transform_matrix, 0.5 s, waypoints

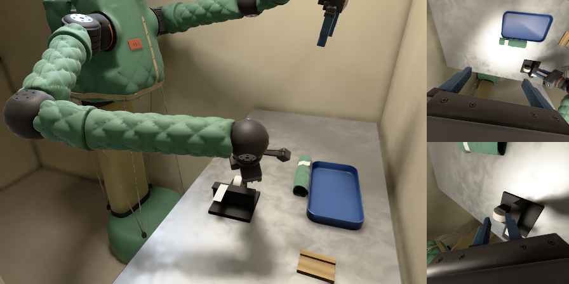R 824 -410 130, -21 56 -80, 47 -65 -59, 32. L 947 -144 454, -18 8 -98, -1 -100 -8, 110. Base. Camera 1059 -1034 579, -42 78 -47, 89 46 -4
right matrix: 0.854 0.475 -0.212 0.824 0.503 -0.655 0.564 -0.410 0.129 -0.589 -0.798 0.130; gripper: 0.032
left matrix: 0.984 -0.007 -0.179 0.947 0.007 -0.997 0.079 -0.144 -0.179 -0.079 -0.981 0.454; gripper: 0.110
base: 0.000 0.000 0.000

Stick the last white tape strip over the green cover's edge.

right matrix: 0.993 0.076 -0.088 0.766 0.116 -0.666 0.737 -0.524 -0.002 -0.742 -0.671 0.108
left matrix: 0.984 -0.007 -0.180 0.948 0.007 -0.997 0.079 -0.143 -0.180 -0.079 -0.981 0.453
